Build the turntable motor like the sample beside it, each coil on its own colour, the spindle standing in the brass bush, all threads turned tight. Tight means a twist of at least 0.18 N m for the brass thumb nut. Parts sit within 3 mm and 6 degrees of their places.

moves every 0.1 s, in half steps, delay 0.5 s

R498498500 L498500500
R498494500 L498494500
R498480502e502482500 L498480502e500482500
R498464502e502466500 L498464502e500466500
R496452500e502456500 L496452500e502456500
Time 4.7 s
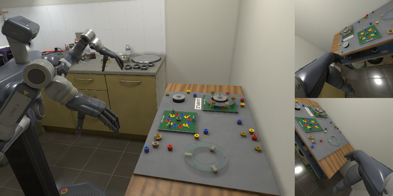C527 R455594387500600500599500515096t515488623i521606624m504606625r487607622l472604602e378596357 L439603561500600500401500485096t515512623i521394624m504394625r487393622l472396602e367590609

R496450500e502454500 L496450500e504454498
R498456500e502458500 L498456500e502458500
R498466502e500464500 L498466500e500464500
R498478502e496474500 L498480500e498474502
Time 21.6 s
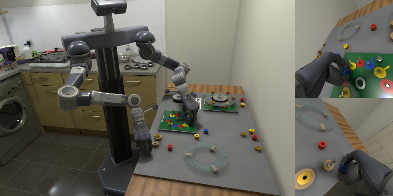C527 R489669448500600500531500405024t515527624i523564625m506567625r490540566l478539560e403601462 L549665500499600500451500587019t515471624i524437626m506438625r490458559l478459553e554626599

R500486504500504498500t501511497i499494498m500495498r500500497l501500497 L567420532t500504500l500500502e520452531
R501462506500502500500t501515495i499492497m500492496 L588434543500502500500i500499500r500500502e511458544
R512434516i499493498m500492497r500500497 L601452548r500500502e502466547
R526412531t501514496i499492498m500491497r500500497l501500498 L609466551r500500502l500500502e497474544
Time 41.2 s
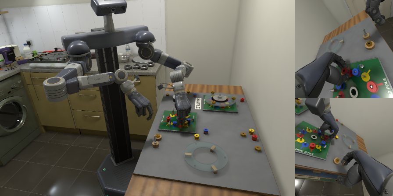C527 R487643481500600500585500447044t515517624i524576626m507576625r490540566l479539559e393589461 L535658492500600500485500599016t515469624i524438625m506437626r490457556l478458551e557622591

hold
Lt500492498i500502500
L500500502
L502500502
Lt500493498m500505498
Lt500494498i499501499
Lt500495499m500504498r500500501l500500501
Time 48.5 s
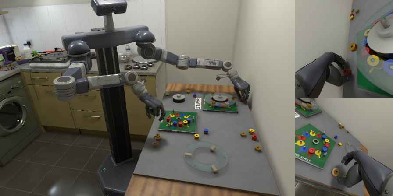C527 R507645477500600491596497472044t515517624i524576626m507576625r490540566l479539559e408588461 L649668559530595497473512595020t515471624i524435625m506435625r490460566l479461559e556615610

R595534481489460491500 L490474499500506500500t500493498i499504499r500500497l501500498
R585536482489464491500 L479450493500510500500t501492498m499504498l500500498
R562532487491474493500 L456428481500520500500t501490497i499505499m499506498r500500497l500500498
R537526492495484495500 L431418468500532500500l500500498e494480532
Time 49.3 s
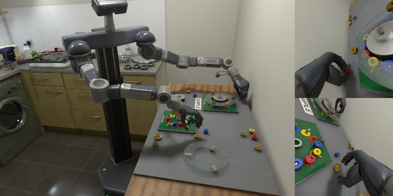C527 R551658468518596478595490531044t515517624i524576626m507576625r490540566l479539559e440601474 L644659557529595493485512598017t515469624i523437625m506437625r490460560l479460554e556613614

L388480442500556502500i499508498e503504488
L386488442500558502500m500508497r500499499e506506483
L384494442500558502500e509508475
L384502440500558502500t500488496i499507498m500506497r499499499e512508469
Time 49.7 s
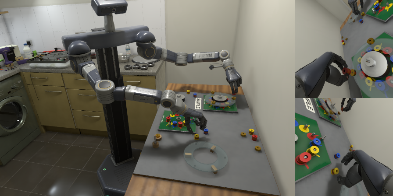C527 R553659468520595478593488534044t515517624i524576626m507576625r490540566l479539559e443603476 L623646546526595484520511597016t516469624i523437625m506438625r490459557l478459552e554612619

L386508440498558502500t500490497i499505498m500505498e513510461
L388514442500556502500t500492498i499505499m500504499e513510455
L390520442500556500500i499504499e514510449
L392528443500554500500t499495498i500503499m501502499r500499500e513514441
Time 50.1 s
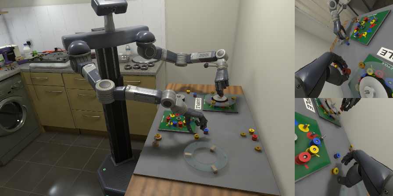C527 R553660468520595477593489534044t515517624i524576626m507576625r490540566l479539559e443603476 L598643533516595475559511580015t516468624i524437625m506438625r490458556l478459551e554613616

L396536447500550502500t499495499e509516439
R496498502 L405542452500546502500t499496499i500502499r500500501l501500501e507514438
L430538463500536500500t500493499i499503500m500503499
L455530476500522500500t501490497i499504499m499504498
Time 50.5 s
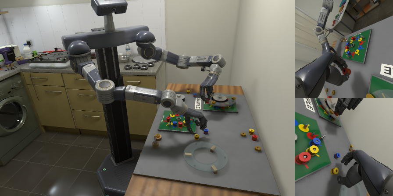C527 R553659468520595477593489534044t515517624i524576626m507576625r490540566l479539559e443603476 L573647520504595471587511548016t515469624i523437625m506438625r489458556l478458551e557615607

L477516491498510500500t501489497m499505498r500500499
L492504499t501491498l500500499
Lt501492498m500504499r500499499
Lt501494498i499503499m500503499
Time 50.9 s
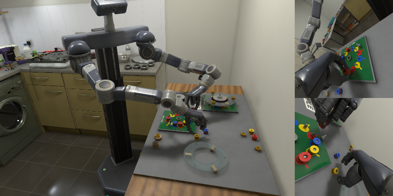C527 R553660468520595477593489534044t515517624i524576626m507576625r490540566l479539559e443603476 L553655509493596471598511516017t514470624i524438625m507438625r490457557l478458552e559618595

hold
hold
Lt501492498i500504499
Lt501490498i500505499m500504499
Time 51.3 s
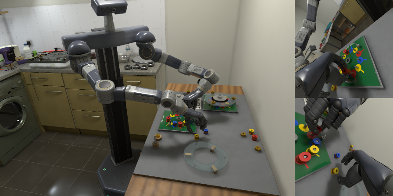C527 R553659468520595477593489534044t515517624i524576626m507576625r490540566l479539559e443603476 L551658508492595471599511511016t515469624i524438625m506438625r490457556l478458551e558620593

Lt501489497m500505498
hold
R496500502t500504501i500496500m500496500 Lt500491498m500505498
R496516502t500503500i500498499m499498499 L498502502504500500500t500493498
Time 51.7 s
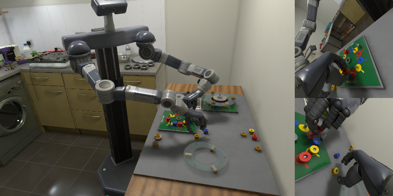C527 R553660468520595477593489534044t515517624i524576626m507576625r490540566l479539559e443603476 L551658508492595471599512511017t515470624i523437625m506438625r490457556l478458551e558620593

R498532502t500509499i500495499m499496499r500500498l500500498 L498508502506500499500m500504499
R498538502t500501500i500499500m500499500r500500501l500500501 L498516502t501494499i499504499
R498532502t500506499i500496500m500497500r500500499l500500499 L498520502i499503499m500503499
R498518502t500498501i500500501m500500501r500500501l500500501 L496522502r500501501l500500501
L496520502t500495499m500502499
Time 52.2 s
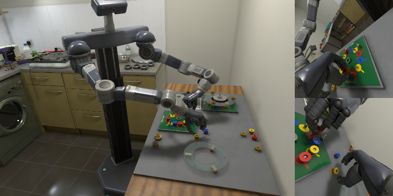C527 R553660468520595477593489534042t515518624i524575626m507575625r490540566l479539559e443603476 L551658508492595471599512511016t515469624i524437625m506438625r490457556l478458551e558620593

L498512502t500496499i500502500r500501502l501501502
Rt500499500 Lm500501500r500501502l501501502
Li500502499r500501502l501501502
hold
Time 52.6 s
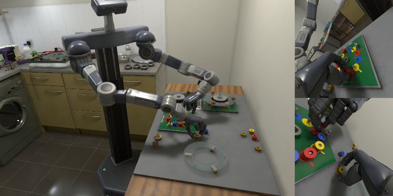C527 R554668468520595477593489534032t515524624i524571625m506571625r490540565l479539559e444608479 L551662508493596474599511511017t515470624i524438625m506438625r490457556l478458551e558621592

Rt500505500i500494500m500495500 Lt501498499i499501499r500500501
R496498502500498500500i500493500 L498500502500498500500t500499500i500501501m500501500r500500499
R496498502500496500500t500505500i500493500m500494500 L498500502500496500500t500501500i500499501m500499500l500500499
R496498502500496498500t500505500i500495500m500494500 L498498502500496500500t500502500i500498500m500498500r500500499
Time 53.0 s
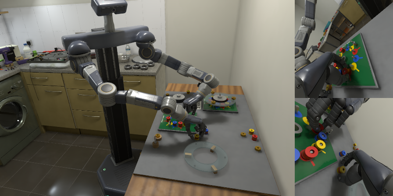C527 R553668468520595477593489534035t515522625i524572626m506572626r490540566l478539559e444608479 L551664508493596473599511512017t515470624i524437626m506437626r490458559l479459553e557622592

R498498502500496498500t500504500 L498494502500496500500t500504500i500497500m500496500
R498498502500494500500t500501499i500498499m500499499 L498476502t500505500i500496500m500496500e508486503
Rt500506498i499495498m500497498r500500499l500500499 L500452504500496498500t500511500i500488500m500489500r500500502l500500502
R496498502500496500500t501511497i499493498m500495498r500500497l501500497 L516430516504480498500m500490499r500501504
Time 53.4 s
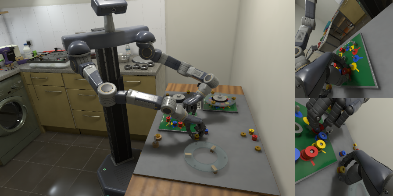C527 R553668468520595478593489536025t515526624i524565626m506567626r490540566l478539559e444608479 L551664508493596473599511513019t514470624i524437626m506437626r490459559l479460554e557622593

R496494502500496500500t501512497 L535420528510464499500t501506500r500501504l501502503
R493476505i499493498r500500497l501501497 L553432543514450500500r500501505l501502503e506466549
R491454509t501511497m500495498r500500497l501501497 L564450550516440500500r500500502l501501503e501466559
R478432519e472464466 L568466555518434502500r500500502
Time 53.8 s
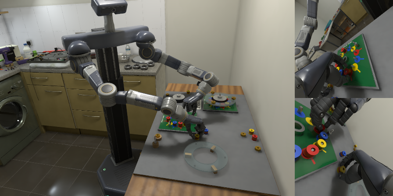C527 R554668468521595478591488539019t515529624i524562625m506563625r490540566l478539559e444609480 L551659508494596474598510516030t514476624i524431626m506431626r490459559l478460553e558620594

R461420536r500500497l500500498e459450455 L568480553517434506500r500500502
R443428554 L568488551515436508500i500501500l500500501
R429450570502498500500t501512497i499493498r500501497l500500498 L566494550515440508500
R422476577t501514496i499492498m500495498l500501498e441476469 L552500540511452505500
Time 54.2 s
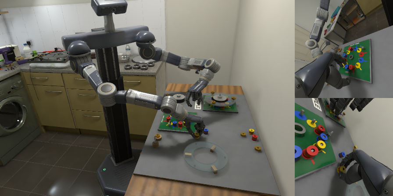C527 R553665468522595479591488541017t515530624i524562625m506562625r490540563l479540556e444608479 L561646516501598481589508545044t515482624i524423626m506424625r490460564l479462557e559615602

R420500579500498500500r500501498e448486478 L537504529507466505500l500499501
R424522575t501512497r500501498l500501499e456500485 L518502516504482502500
R433538569502498500500t501511497i499493498l500501499e465516492
R452540551t501510497i499494498m500496498r499501499
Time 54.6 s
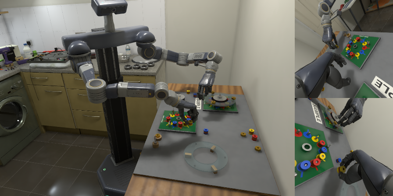C527 R544650477522595479591488541016t515530624i524561625m506562625r490540559l479540553e435598470 L577642528502600495556503583044t515483624i524424626m506423625r490460566l479462559e557611613

R470532531t501509498m500497499r499502499
R486518514t502508498i499495499
hold
hold
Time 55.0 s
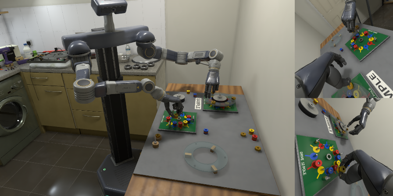C527 R526653496523595479590488542016t515530624i524561626m506562625r490541557l478541551e420596464 L584643533500600500537500593044t515483624i524424626m506423625r490460566l479461560e555610618

Rt501507498i499495498
Rt500506498i499496498m500498499
Rt500505499r500500501l501500501
Rt501507498i499496499
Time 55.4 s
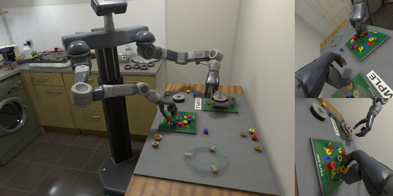C527 R522657500522595480590488542017t515530624i524561626m507562625r490543556l478542551e418600464 L584643533500600500537500593044t515483624i524424626m506423625r490460566l479461560e555609618

Rt501511498i499494499m499496499
Rt502515496i499493498m499495498
Rr500500499
R496502502502500502500t501511497l500500499 L493498489
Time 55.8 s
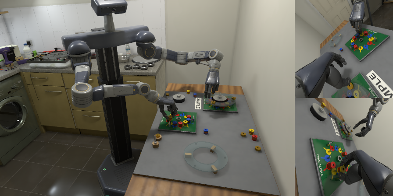C527 R522657500522595480590488542017t515529624i524561625m507562625r490543556l478542551e418600464 L584643533500600500537500593044t515483624i524424626m506423625r490460566l479461560e555609618

R496506502503500504500t501509498m500496499 L488500468
R498514500502500504500i499494498 L481504441
R498522500t501508498m500497499 L474510416e525494447
R498524500500500502500t500507498i499495499 L468516399e526494433
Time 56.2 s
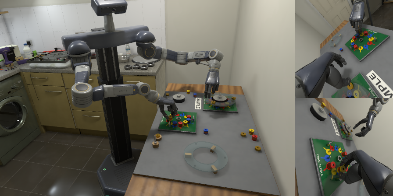C527 R522657500522595480590488542016t516530624i524561626m506561625r490543557l479542552e418600464 L584643533500600500537500593044t515483624i524424626m506423625r490460566l479461560e555609618

R498522502t500506498i499496499m500498499l500500501 L467520393e523500422
R496518502t500505499r500500501 L467524393e518504418
R496508502m500499499r500499502l501499502 L467530393e512504415
Rm500498499 L466536397
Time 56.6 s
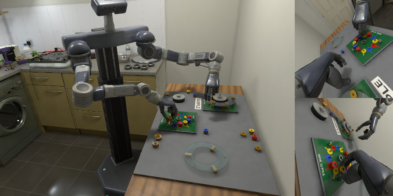C527 R522661500519596481590490542016t516530624i524561625m506561625r490543556l478542551e419601465 L580644521500600500537500593044t515483624i524424626m506423625r490460566l479461560e559609610

Rt501507499 L469542406
Rm500497499 L475540422
L480534445
Rt501506498 L489522471
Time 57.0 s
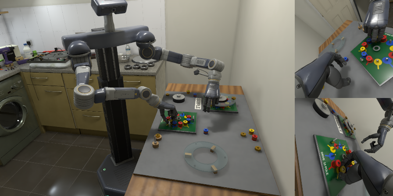C527 R522664500519596481590491542017t515529624i524561626m506561625r490542557l478542552e420603465 L574650497500600501537500593044t515483624i524424626m506423625r490460566l479461560e563609592

Rt501504499i499496499m500498499 L495508491
Rt501503499i499497499r500500501l500500501
Rt501505499i499496499r500500502
Rt502507498i499495499m500497499r500500501
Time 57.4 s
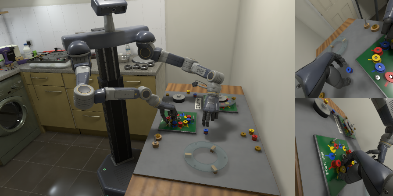C527 R522664500519596481590491542017t515530624i524561626m506562625r490542558l479541553e420603465 L569658480500600501537500593044t515483624i524424626m506423625r490460566l479461560e563611579

Rt502509498m500496499r500500499l500500499
Rr500501498
Rt501508498i499494498r500501498l500501498
Rt501507499r500501498
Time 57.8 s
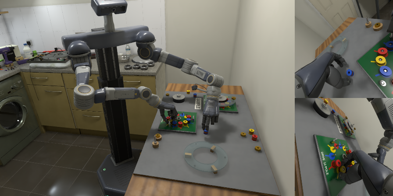C527 R522664500519596481590491542017t515529624i524561626m506562625r490542560l478541554e420603465 L568660478500600500537500593044t515483624i524424626m506423625r490460566l479461560e562612576

Rt501505499i499495499m500497499r500500499
Ri499496499r500500501l501499501 L496498500
Rt501503499i500498499m500499499r500500501l500500501 L496506500t500492500i500509500m500508500
R498500502500502500500t500501500i500500499m500499500l500501500 L498524500t500488500i500513500m500511500
R498500502500504500500t500499500i500501500m500501500r500500499l500501499 L498534500t500488500m500511500e495510493
R498500502500506498500t500497500i500503500m500503500 L496534500t500496500i500506499m500505500
R496486502t500496500i500504500m500504500 L496526502t500497500m500504500
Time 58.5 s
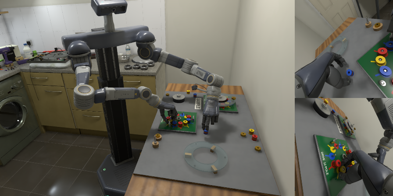C527 R522664500519596481590491542017t515529624i524561626m506561625r490543557l478542552e420603465 L568660478500600500537500593044t515483624i524424626m506423625r490460566l479461560e562612576

R496462500500502500500t500492500i500510500m500509500r500500502l500499502 L496512502500502498500t500497499i499503499m500501499r500500499
R483436492504508502500t500490500i500512500m500512500e490458487 L498500500500504498500t501490497i499506499m500504498r500500497l500500498
R460418481507518505500t500493500r500498506l501498505 L498496500500504500500t501484495i499509498m500506497l501500497
R434420464511532507500r500498505 L498496502500504500500t501488496i499507498m500506498r500500497
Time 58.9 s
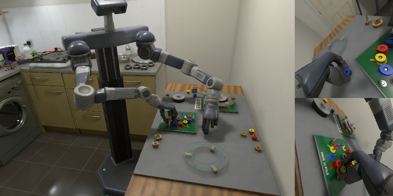C527 R522665500519596480591490540020t515528624i524563626m506563625r490542557l478542552e420604466 L568667477500600500537500593020t515471624i524437626m506435625r490460566l479461560e561615575

R409438451517544512500r500500504l500500503e423470485 L498498502500504500500t501488497i499508498r500500497l501499497
R396460443521550513500r500500502l500500502e407474489 L496486503500504500500m500507498r500500497
R394478443521552511500r500500502l500500502e402490498 L493466507t501487496r500500497l500500498
R407492451519544508500e409498505 L485446522r500500497l500500498
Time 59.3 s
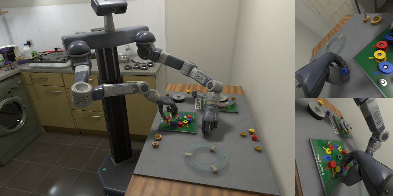C527 R518652497516597482594491533041t515518624i524575626m506575625r490542560l478541554e416596463 L568669477500600500539500592016t515468624i524439625m506436624r490460564l479461558e560615574

R432500464516532504500 L470432545t501489497m500505499l500500498
R460504481510520503500r500500501l500499501 L460436568t501491498i499506498m500504499r500499497l500499498e510488568
R485502494 L450452585500502500500t501492498i499505498l500499498e502494583
R496500500l501499501 L444474596t501494499i499504499m500503499e489508587
